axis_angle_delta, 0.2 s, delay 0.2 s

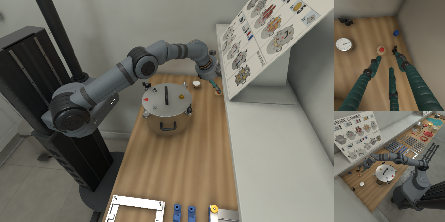R 600 413 111, 36 43 -82, 67 50 55, 50. Base. Camera 626 -390 712, -26 65 -72, 94 34 -4

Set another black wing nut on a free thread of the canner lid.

position: 5.7 3.8 -4.1; rotation: 0.19 -0.82 0.54 12.2
base: 0.0 0.0 0.0
